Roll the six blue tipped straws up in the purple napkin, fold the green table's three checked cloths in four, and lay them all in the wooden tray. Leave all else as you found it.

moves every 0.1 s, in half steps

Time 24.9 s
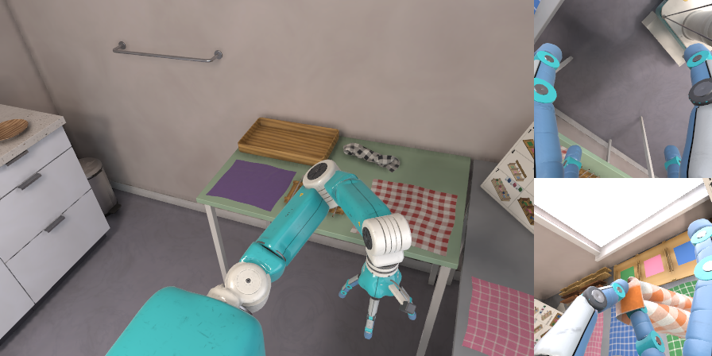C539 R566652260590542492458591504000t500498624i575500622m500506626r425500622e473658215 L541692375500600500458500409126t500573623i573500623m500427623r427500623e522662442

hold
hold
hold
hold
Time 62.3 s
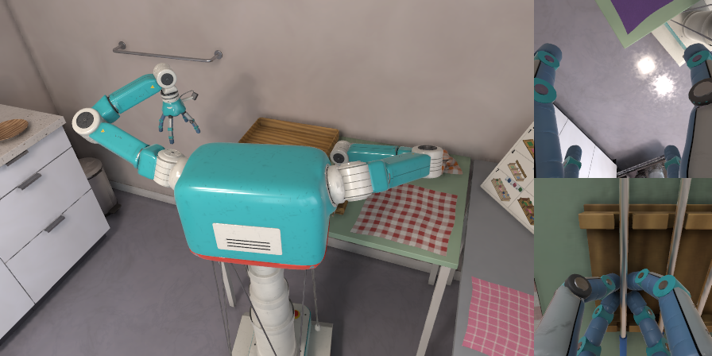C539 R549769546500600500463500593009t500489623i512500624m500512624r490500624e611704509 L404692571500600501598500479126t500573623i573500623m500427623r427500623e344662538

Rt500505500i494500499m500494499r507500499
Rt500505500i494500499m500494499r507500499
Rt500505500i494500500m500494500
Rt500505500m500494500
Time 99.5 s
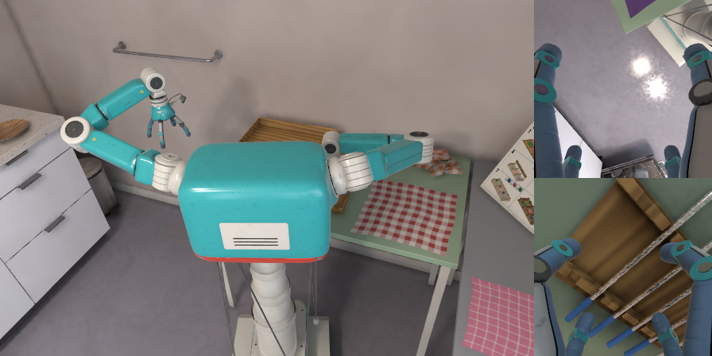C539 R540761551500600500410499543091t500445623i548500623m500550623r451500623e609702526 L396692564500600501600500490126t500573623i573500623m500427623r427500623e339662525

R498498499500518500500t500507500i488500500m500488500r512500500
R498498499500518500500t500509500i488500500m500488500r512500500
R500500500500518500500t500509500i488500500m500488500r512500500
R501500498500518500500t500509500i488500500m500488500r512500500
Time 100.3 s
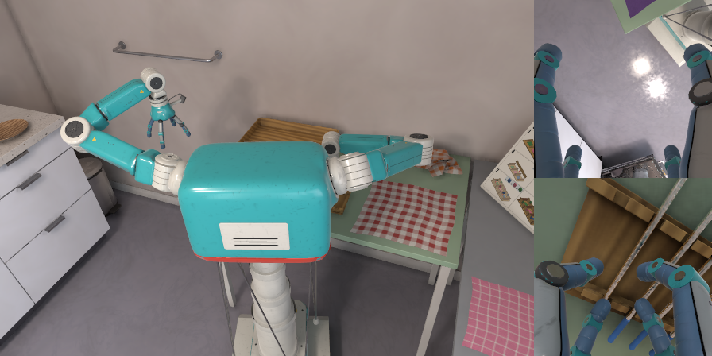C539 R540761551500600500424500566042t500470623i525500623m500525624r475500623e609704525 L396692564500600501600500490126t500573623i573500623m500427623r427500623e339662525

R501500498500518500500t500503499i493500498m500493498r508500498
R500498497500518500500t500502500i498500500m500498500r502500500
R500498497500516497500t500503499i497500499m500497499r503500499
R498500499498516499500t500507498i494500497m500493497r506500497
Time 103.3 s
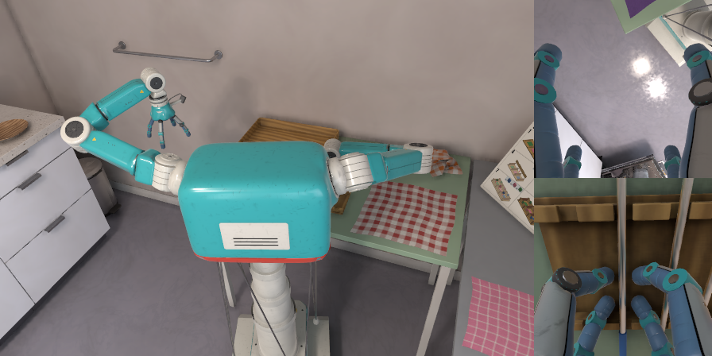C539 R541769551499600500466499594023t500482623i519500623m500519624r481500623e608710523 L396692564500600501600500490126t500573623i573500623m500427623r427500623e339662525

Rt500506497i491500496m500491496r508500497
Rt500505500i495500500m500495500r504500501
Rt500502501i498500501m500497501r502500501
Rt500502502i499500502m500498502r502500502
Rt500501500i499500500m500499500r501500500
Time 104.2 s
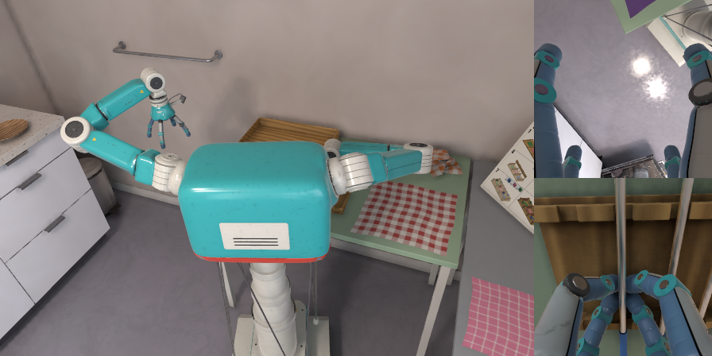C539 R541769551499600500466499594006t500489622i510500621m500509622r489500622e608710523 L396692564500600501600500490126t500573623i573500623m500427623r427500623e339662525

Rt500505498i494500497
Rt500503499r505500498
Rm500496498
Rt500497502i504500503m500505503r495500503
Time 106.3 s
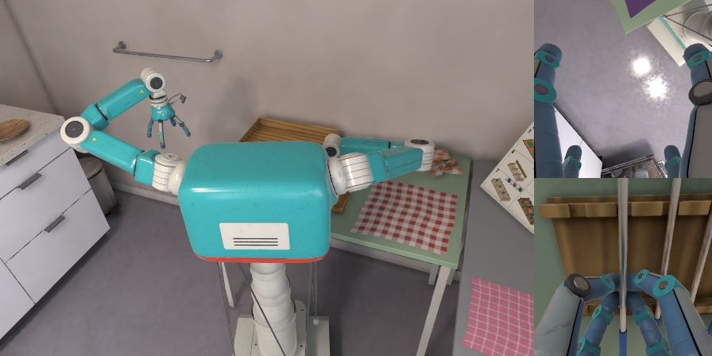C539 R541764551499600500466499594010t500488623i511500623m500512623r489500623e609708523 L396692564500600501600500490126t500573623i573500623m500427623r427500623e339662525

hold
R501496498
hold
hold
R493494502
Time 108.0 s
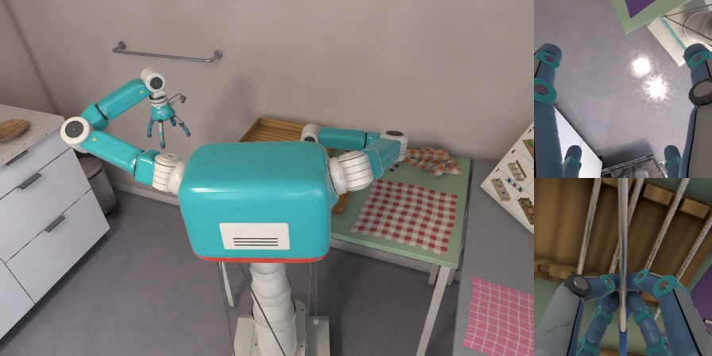C539 R522759564499600500436499577010t500488623i511500623m500512623r489500623e593708540 L396692564500600501600500490126t500573623i573500623m500427623r427500623e339662525

R471498518500476500500
R471498518500476500500
R468498518500476500500
R469500517500478500500
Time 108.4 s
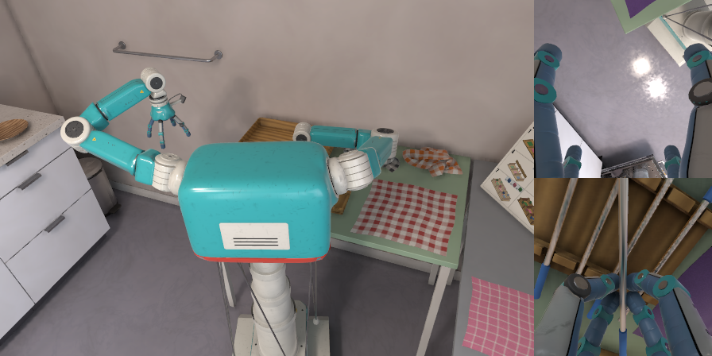C539 R516760568499600499424500565010t500488623i511500623m500512623r489500623e586708545 L396692564500600501600500490126t500573623i573500623m500427623r427500623e339662525

R471498518503478500500
R471498518502478501500
R471498518500476500500
R471498518500476500500
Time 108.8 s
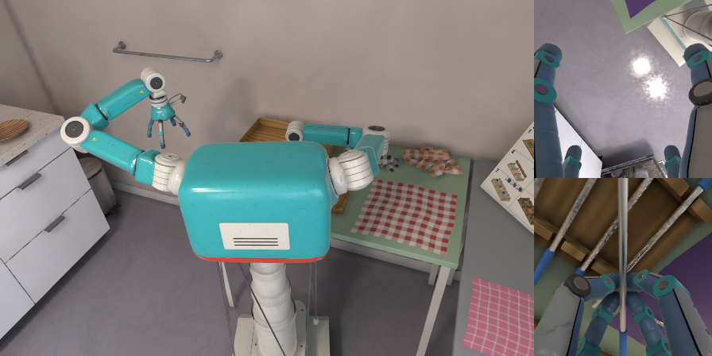C539 R509760573500600500413500549010t500488623i511500623m500512623r489500623e579707549 L396692564500600501600500490126t500573623i573500623m500427623r427500623e339662525

R469498517500478500500
R469498517500478500500
R471498518500476500500
R471498518502476501500
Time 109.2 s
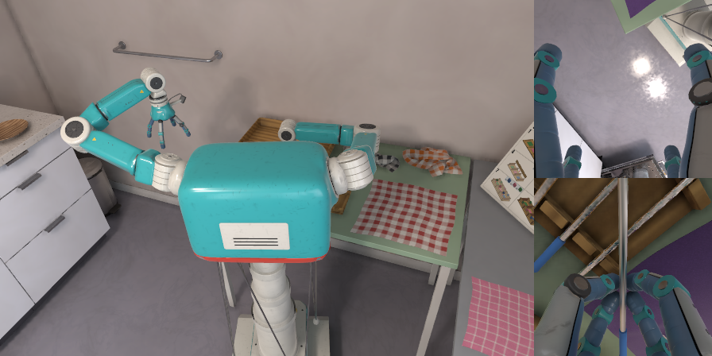C539 R503760577500600499405500532010t500488623i511500623m500512623r489500623e572707552 L396692564500600501600500490126t500573623i573500623m500427623r427500623e339662525

R471498518502478501500
R471498518500478500500
R469498517500476500500
R469498517501476498500
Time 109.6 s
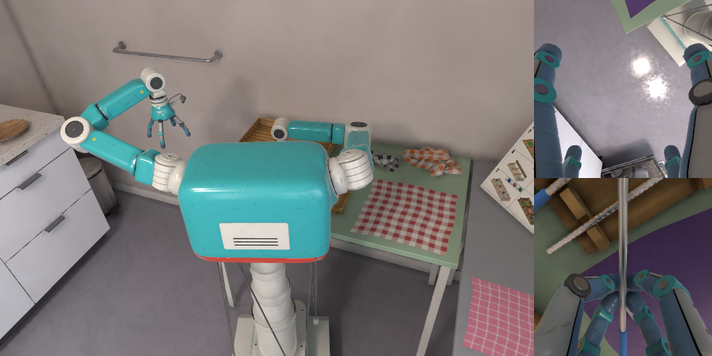C539 R497760581499600499402500517010t500488623i511500623m500512623r489500623e565705555 L396692564500600501600500490126t500573623i573500623m500427623r427500623e339662525

R471498518501478498500
R471498518502478501500
R471498518502476501500
R471498518500476500500
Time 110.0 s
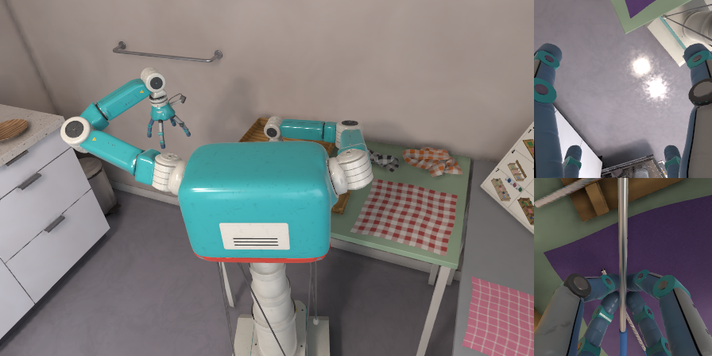C539 R490760585500600500400500500010t500488623i511500623m500512623r489500623e558704556 L396692564500600501600500490126t500573623i573500623m500427623r427500623e339662525

R468498518500478500500
R469498517500478500500
R471498518500476500500
R471498518502476501500
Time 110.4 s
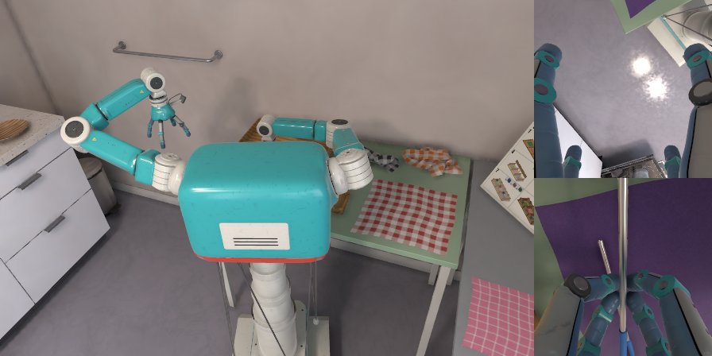C539 R484761589500600499402500482010t500488623i511500623m500512623r489500623e549703557 L396692564500600501600500490126t500573623i573500623m500427623r427500623e339662525

R471498518502478501500
R469498517500478500500
R467500517500480500500
R460506519500486500500
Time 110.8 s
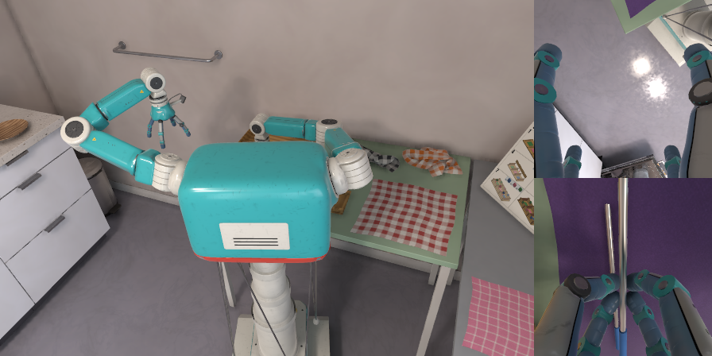C539 R476761594500600499407500465010t500488623i511500623m500512623r489500623e540702557 L396692564500600501600500490126t500573623i573500623m500427623r427500623e339662525

R452510523
R450514522503498500500
R459520517
R474520510
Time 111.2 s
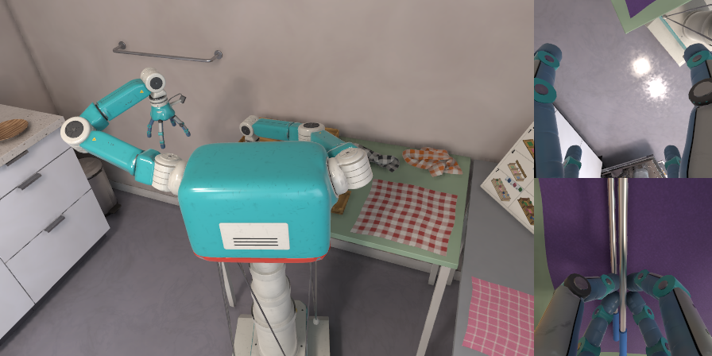C539 R467765598500600500407500463010t500488623i511500623m500512623r489500623e524702554 L396692564500600501600500490126t500573623i573500623m500427623r427500623e339662525

R489516504
R499508502
R501502498
hold
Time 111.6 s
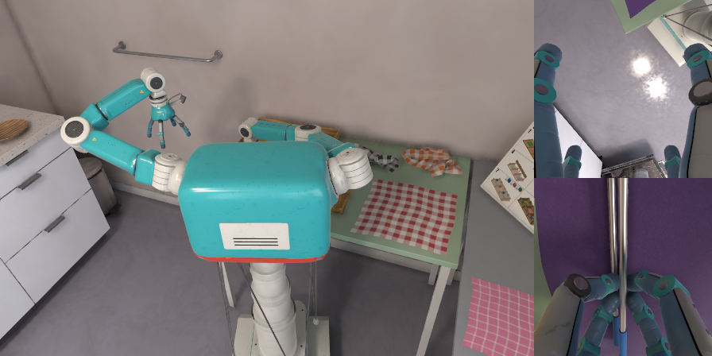C539 R466768599500600500407500463010t500488623i511500623m500512623r489500623e521703553 L396692564500600501600500490126t500573623i573500623m500427623r427500623e339662525

hold
hold
R501502498
R503506500
hold
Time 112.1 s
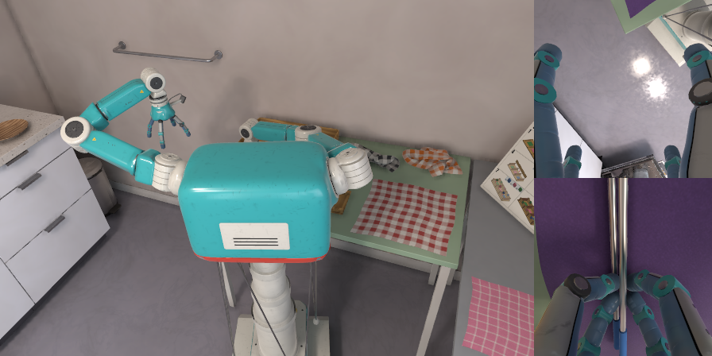C539 R466769599500600500407500463010t500488623i511500623m500512623r489500623e521704553 L396692564500600501600500490126t500573623i573500623m500427623r427500623e339662525

hold
R500496497
hold
hold
Rt500496500i504500500m500504500r496500500
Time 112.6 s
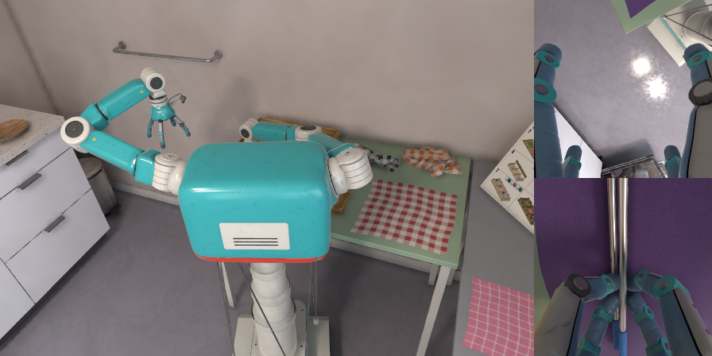C539 R466769599500600500407500463010t500488623i512500623m500512623r489500623e521704553 L396692564500600501600500490126t500573623i573500623m500427623r427500623e339662525

Rt500493500i507500500m500507500r493500500
hold
hold
hold
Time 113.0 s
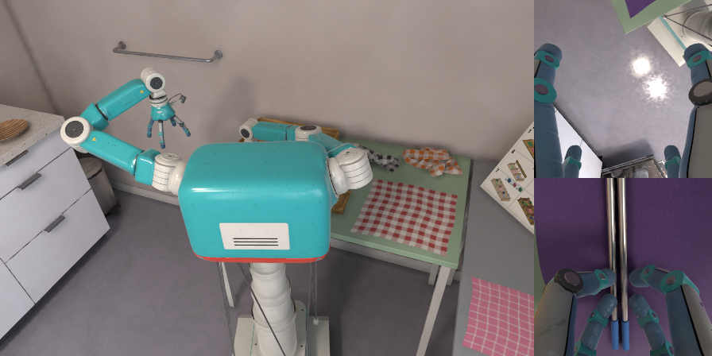C539 R466769599500600500407500463023t500481623i518500623m500518623r482500623e521704553 L396692564500600501600500490126t500573623i573500623m500427623r427500623e339662525

hold
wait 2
R502484497t500497500i503500500m500503500r497500500
R506468495
R515464491500506500500t500498500
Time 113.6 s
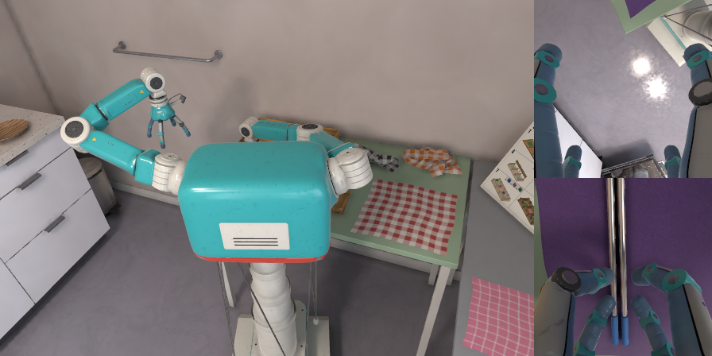C539 R467766599500600500407500463027t500479623i520500623m500520623r480500623e523702554 L396692564500600501600500490126t500573623i573500623m500427623r427500623e339662525

R524470486500514500500e548488517
R533482477500522500500e558494517
R539490472500528500500
R543496470499532502500
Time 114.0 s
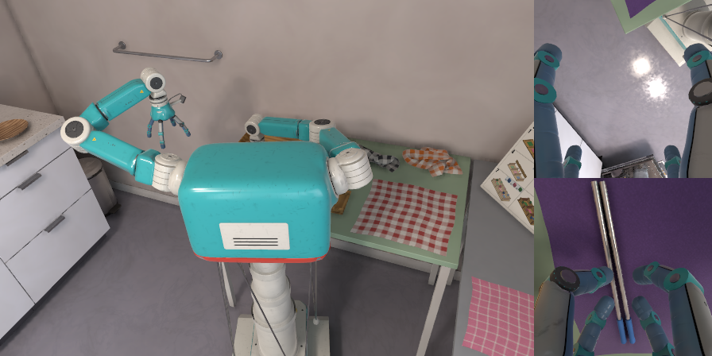C539 R473762594500600501403500478029t500479623i521500623m500521623r479500623e536701557 L396692564500600501600500490126t500573623i573500623m500427623r427500623e339662525

R542496472499532502500
R542496472498530499500
R542496472498530499500
R542494472500532500500
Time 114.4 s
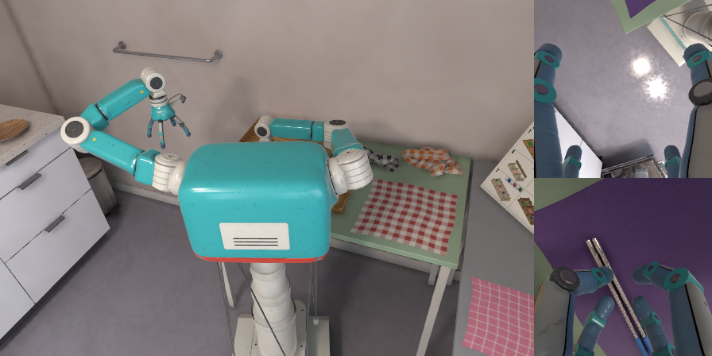C539 R483761588500600500400500501029t500479623i521500623m500521623r479500623e548704557 L396692564500600501600500490126t500573623i573500623m500427623r427500623e339662525

R543494470500532500500
R542494472500530500500
R542496472500530500500
R540496471500530500500
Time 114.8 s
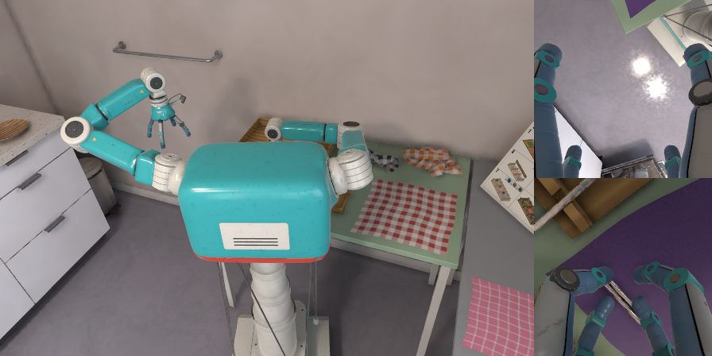C539 R491761583500600501403500522029t500479623i521500623m500521623r479500623e560706556 L396692564500600501600500490126t500573623i573500623m500427623r427500623e339662525

R540496471498530499500
R542494472498532499500
R542496472500532500500
R542496472500530500500
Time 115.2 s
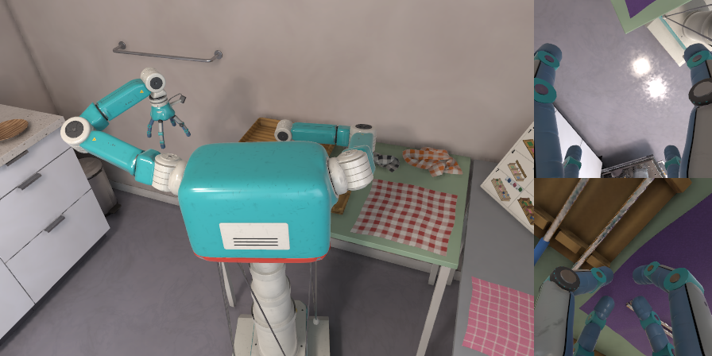C539 R500760577500600500411500545029t500479623i521500623m500521623r479500623e570707552 L396692564500600501600500490126t500573623i573500623m500427623r427500623e339662525

R542494472500530500500
R540494471500530500500e543498483
R542496472500530500500
R542496472498530499500
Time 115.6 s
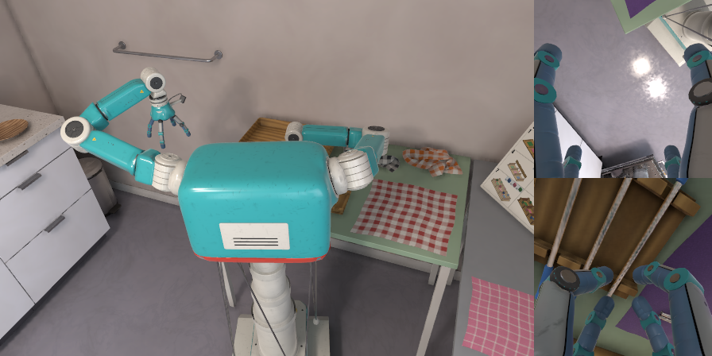C539 R510760570500600501426499567029t500479623i521500623m500521623r479500623e580708548 L396692564500600501600500490126t500573623i573500623m500427623r427500623e339662525

R542496472498530499500
R542494472500532500500
R543494470500532500500
R542494472500530500500
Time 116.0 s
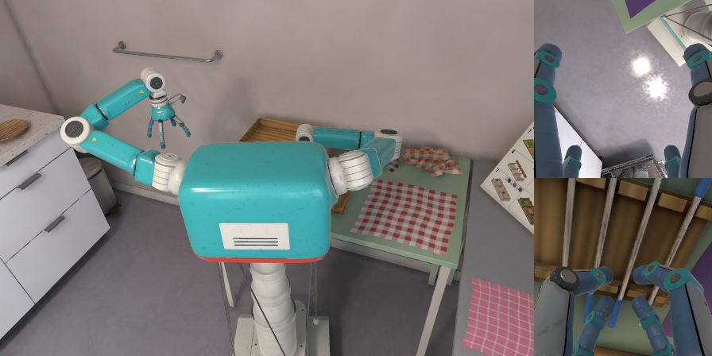C539 R520759563500600500444500583029t500479623i521500623m500521623r479500623e590708542 L396692564500600501600500490126t500573623i573500623m500427623r427500623e339662525

R542496472500530500500
R543500470500528500500
R545506471500524500500
R538524477500514500500
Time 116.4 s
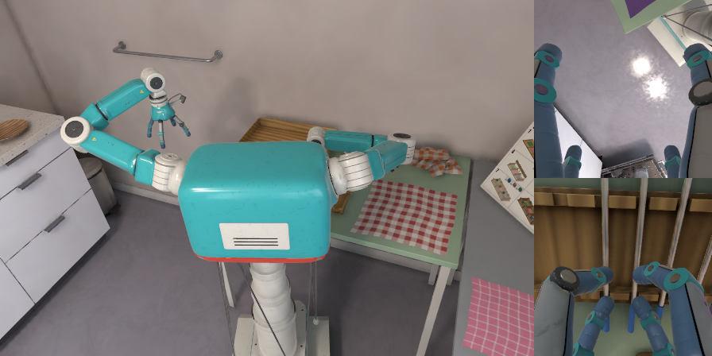C539 R528759558500600500460499592029t500479623i521500623m500521623r479500623e599709535 L396692564500600501600500490126t500573623i573500623m500427623r427500623e339662525

R531542483
R517544491
R504534498
R500518500
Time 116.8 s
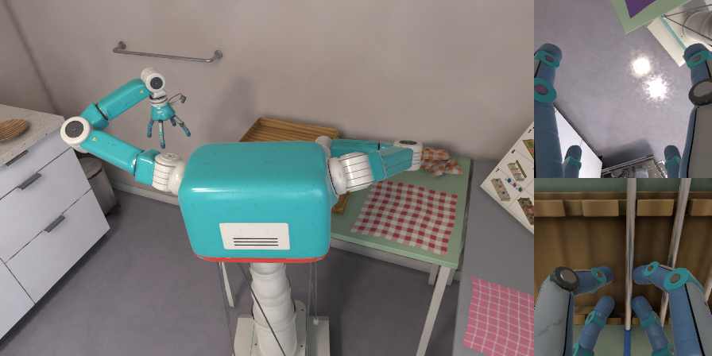C539 R533769555500600500464500593029t500479623i521500623m500521623r479500623e602713530 L396692564500600501600500490126t500573623i573500623m500427623r427500623e339662525

hold
hold
Rt500504500i496500500m500496500r505500500
Rt500505500i495500500m500490500
Rt500505500i495500500m500495500r506500500
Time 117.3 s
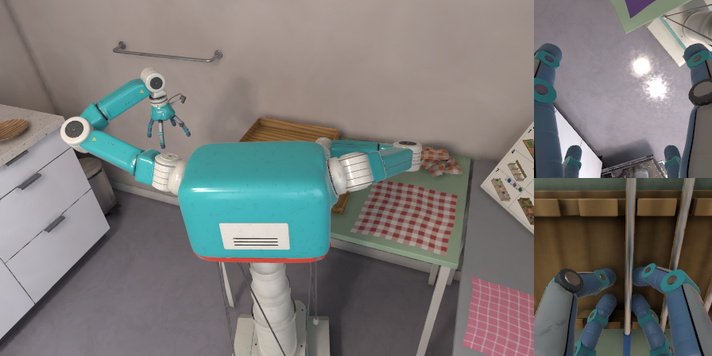C539 R533769555500600500464500593020t500483623i518500623m500516623r483500623e602713530 L396692564500600501600500490126t500573623i573500623m500427623r427500623e339662525

Rt500505500i495500500m500495500r506500500
Rt500505500i495500500m500496500r505500500
Rt500502499i496500498m500496498r504500498
Rt500505498i491500496m500490496r509500496
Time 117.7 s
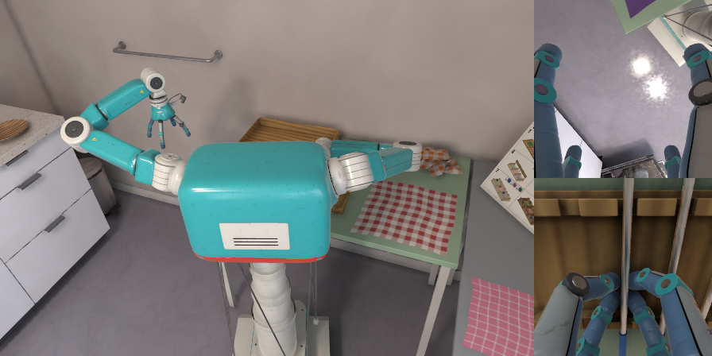C539 R533769555500600500464500593011t500487623i512500622m500511622r488500623e602713530 L396692564500600501600500490126t500573623i573500623m500427623r427500623e339662525

Rt500507497i490500495m500489495r511500495
hold
hold
Rt500497502i504500503m500505503r494500503
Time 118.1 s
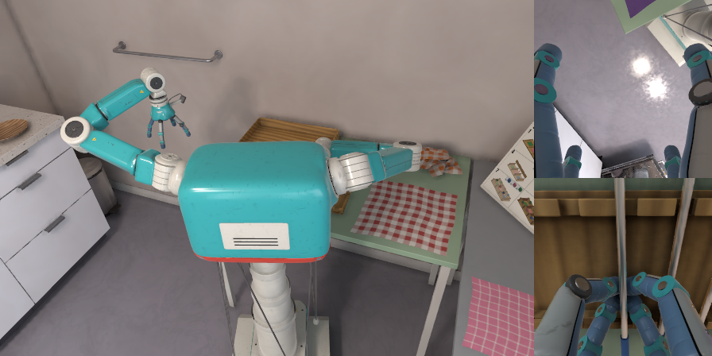C539 R533769555500600500464500593001t500491621i508500620m500506621r494500620e602713530 L396692564500600501600500490126t500573623i573500623m500427623r427500623e339662525

Rm500506503
Ri503500502m500505502
hold
Rm500501500
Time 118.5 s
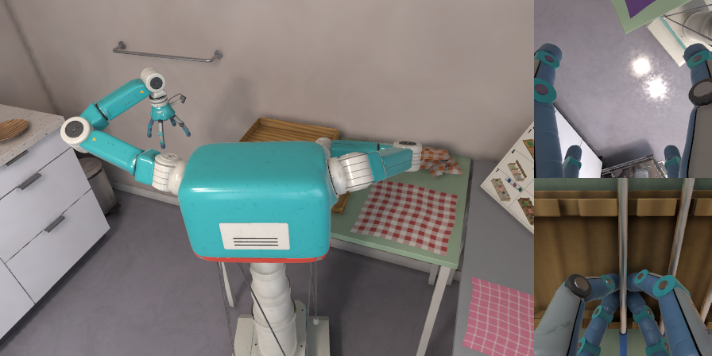C539 R533769555500600500464500593009t500489623i511500623m500512623r489500623e602713530 L396692564500600501600500490126t500573623i573500623m500427623r427500623e339662525

hold
hold
hold
Rm500499500
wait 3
R500486497
R500474497
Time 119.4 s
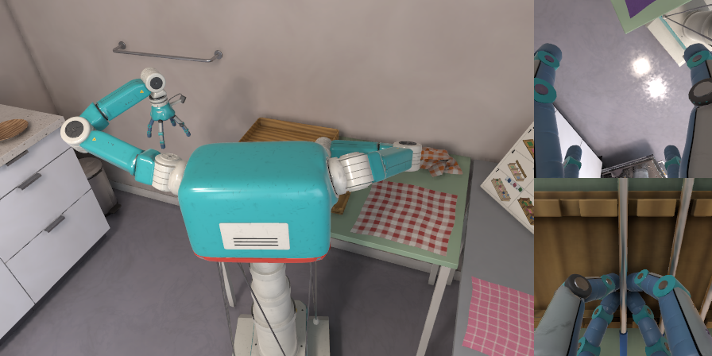C539 R533768555500600500464500593009t500489623i511500623m500511623r489500623e602712530 L396692564500600501600500490126t500573623i573500623m500427623r427500623e339662525

R500470500
R500472500
R500482500
hold
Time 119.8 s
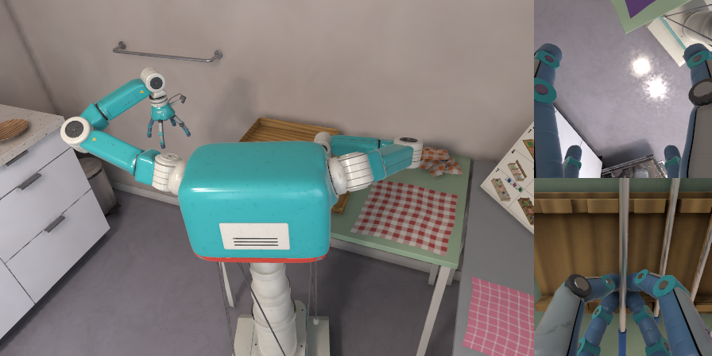C539 R533764555500600500464499593009t500489623i511500623m500511623r488500623e602710531 L396692564500600501600500490126t500573623i573500623m500427623r427500623e339662525

hold
hold
R492492504
R483486509
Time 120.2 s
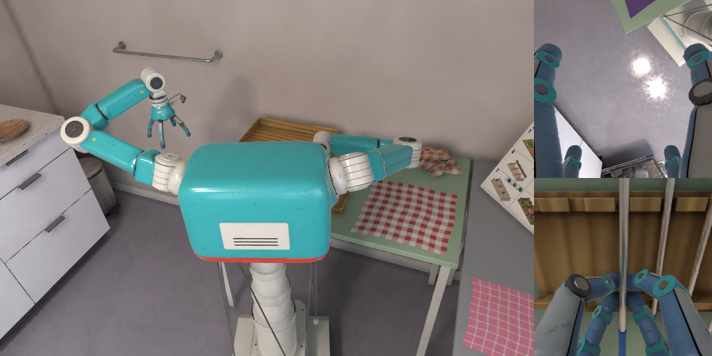C539 R532763556500600500464500593009t500489623i511500623m500511623r488500623e602710531 L396692564500600501600500490126t500573623i573500623m500427623r427500623e339662525

R472480516
R467478520500496500500
R467484520500490500500
R470492520500484500500
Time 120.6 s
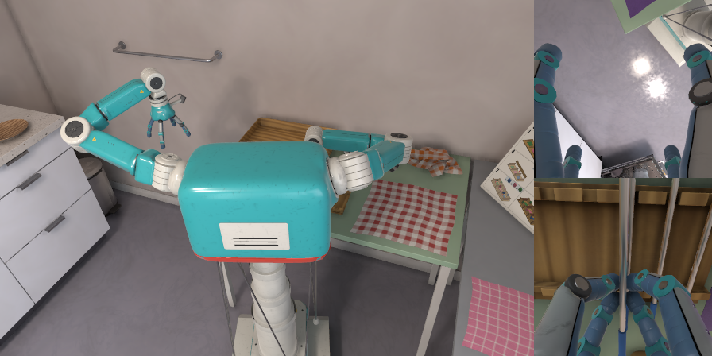C539 R526759560500600500461500592009t500489623i511500623m500511623r488500623e596709537 L396692564500600501600500490126t500573623i573500623m500427623r427500623e339662525

R472496516500478500500
R473498515500476500500
R473498515500478500500
R473498515500478500500
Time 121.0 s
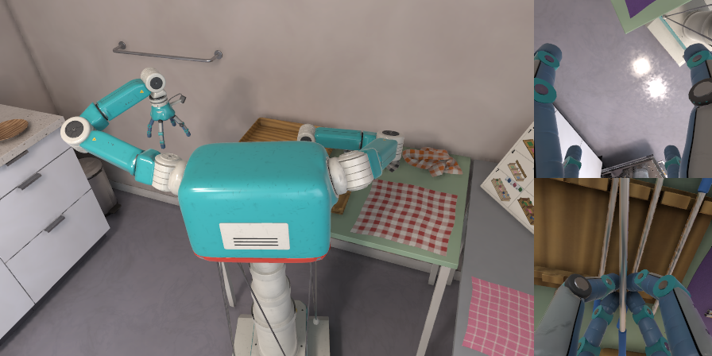C539 R520759564500600500444500583009t500489623i511500623m500511623r488500623e590709542 L396692564500600501600500490126t500573623i573500623m500427623r427500623e339662525

R473498515500478500500
R475498516500476500500
R475498516500476500500
R473498515502478501500
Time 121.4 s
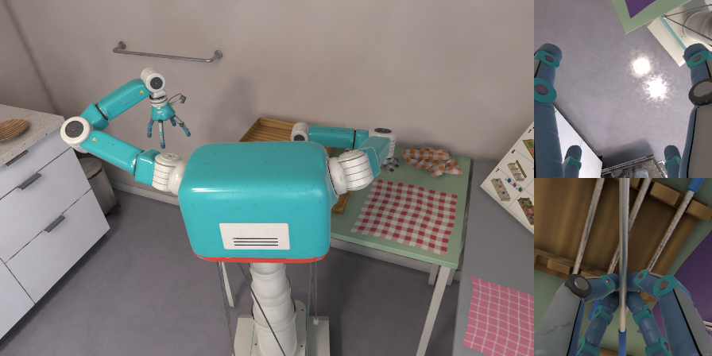C539 R514759568500600500430500572009t500489623i511500623m500511623r488500623e584708546 L396692564500600501600500490126t500573623i573500623m500427623r427500623e339662525

R475498513502478501500
R475500513500478500500
R473498515501478498500
R473498515500476500500
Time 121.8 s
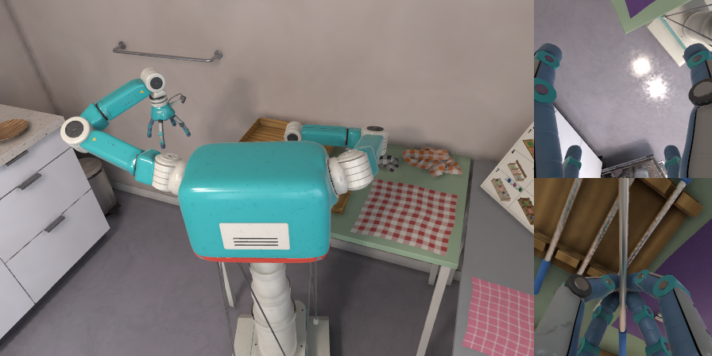C539 R509760571500600500420500560009t500489623i511500623m500511623r488500623e578708549 L396692564500600501600500490126t500573623i573500623m500427623r427500623e339662525

R475498516500476500500
R475498516500478500500
R473498515500478500500
R475498513500478500500
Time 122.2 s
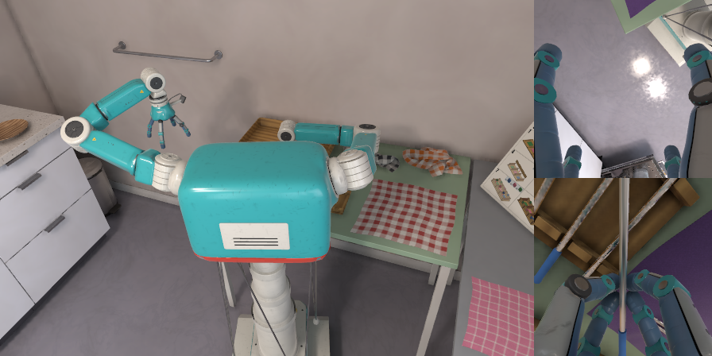C539 R502760575500600500410500543009t500489623i511500623m500511623r488500623e572707552 L396692564500600501600500490126t500573623i573500623m500427623r427500623e339662525

R473498515502478501500
R473498515502476501500
R473498515500476500500
R473498515500478500500
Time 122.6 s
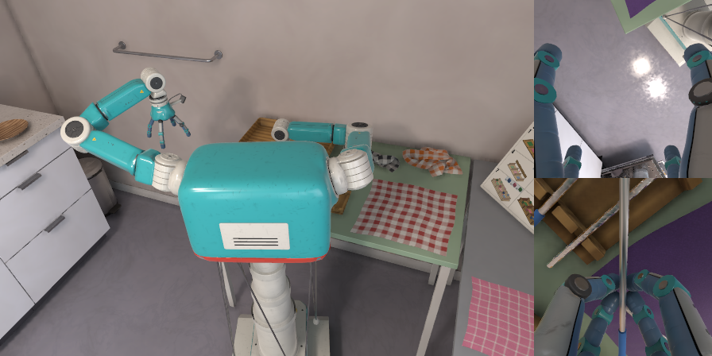C539 R497760579500600500404500528009t500489623i511500623m500511623r488500623e566706554 L396692564500600501600500490126t500573623i573500623m500427623r427500623e339662525

R473498515500478500500
R476498514500478500500
R475498516500478500500
R473498515502476501500
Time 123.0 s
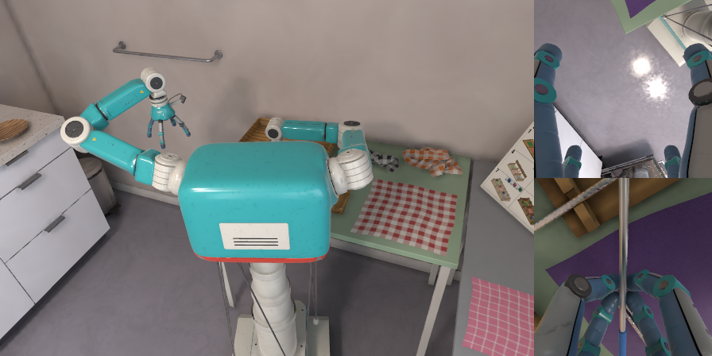C539 R492760582500600500401500512009t500489623i511500623m500511623r488500623e559705556 L396692564500600501600500490126t500573623i573500623m500427623r427500623e339662525

R473498515502476501500
R473498515501478498500
R473498515501478498500
R475498513500478500500
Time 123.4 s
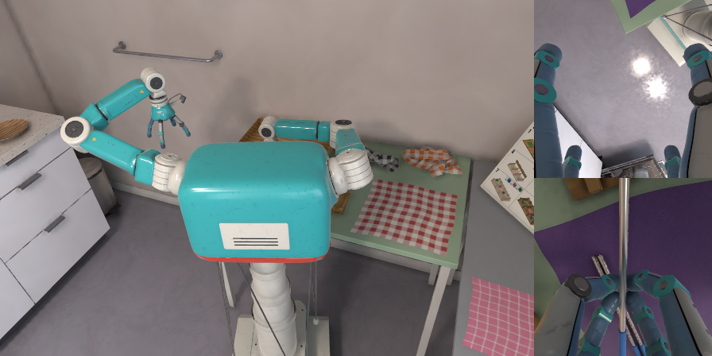C539 R485761586501600500400501492009t500489623i511500623m500511623r488500623e552704557 L396692564500600501600500490126t500573623i573500623m500427623r427500623e339662525

R476498514500478500500
R473498515500476500500
R473498515500478500500
R473498515502478501500
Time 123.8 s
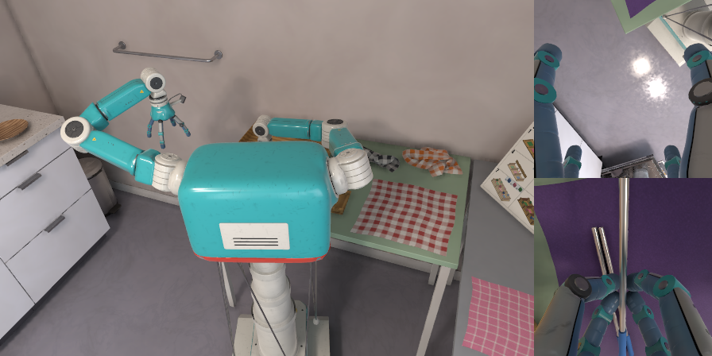C539 R479761590501600500403500475009t500489623i511500623m500511623r488500623e545702558 L396692564500600501600500490126t500573623i573500623m500427623r427500623e339662525

R472498516502478501500
R469502517500482500500
R460508519500488500500
R451512520
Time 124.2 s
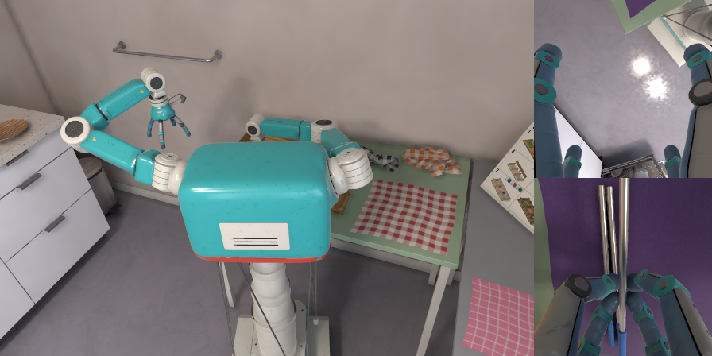C539 R472763594500600500407500463009t500489623i511500623m500511623r488500623e535702557 L396692564500600501600500490126t500573623i573500623m500427623r427500623e339662525

R455518519
R466522514
R481522508
R493520502
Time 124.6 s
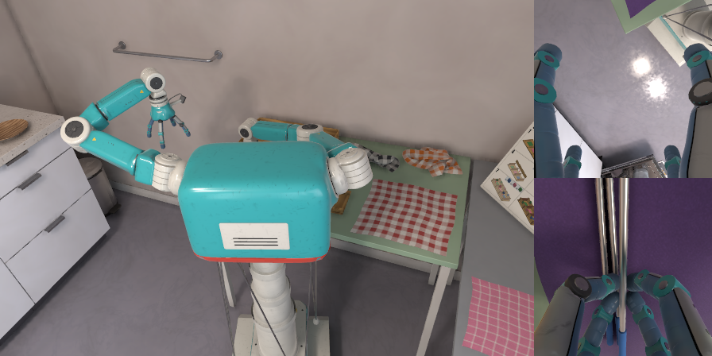C539 R465768597500600500407500464009t500489623i511500623m500511623r488500623e523703554 L396692564500600501600500490126t500573623i573500623m500427623r427500623e339662525

R498512499502498501500
hold
hold
hold
Rt500493500i507500500m500507500r493500500
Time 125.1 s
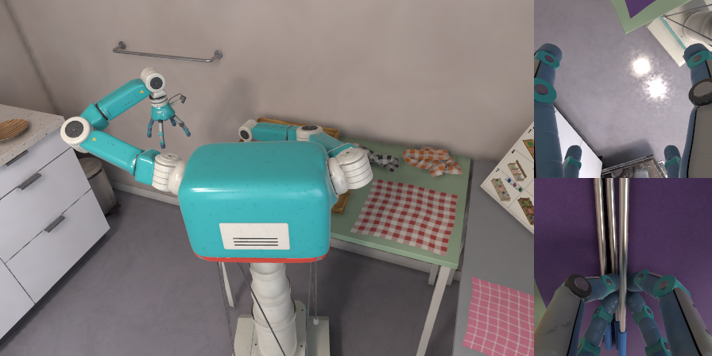C539 R465769597500600500407500463009t500489623i511500623m500511623r488500623e522704553 L396692564500600501600500490126t500573623i573500623m500427623r427500623e339662525

hold
hold
hold
Rm500502500
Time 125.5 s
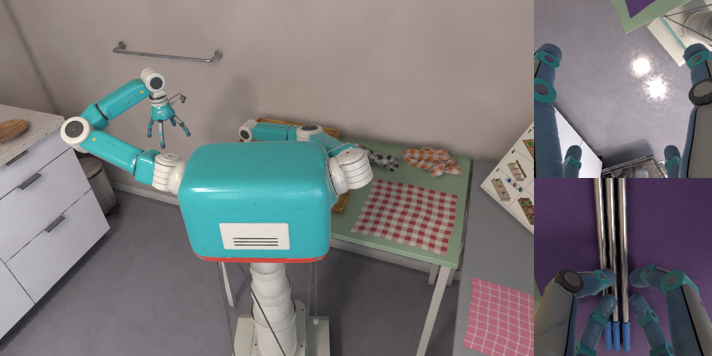C539 R465769597500600500407500463022t500482623i518500623m500517623r482500623e522704553 L396692564500600501600500490126t500573623i573500623m500427623r427500623e339662525

hold
hold
hold
R504482498
R505468496500502500500
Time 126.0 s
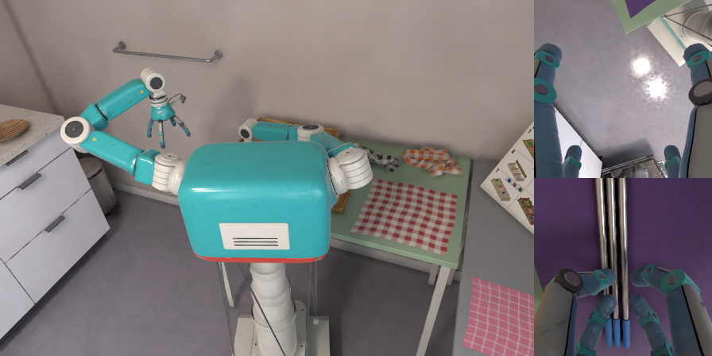C539 R466767597500600500407500463024t500482623i518500623m500519623r482500623e523703554 L396692564500600501600500490126t500573623i573500623m500427623r427500623e339662525

R512464491500506500500
R518468486500512500500e539484515
R529480482500522500500
R536492477500528500500
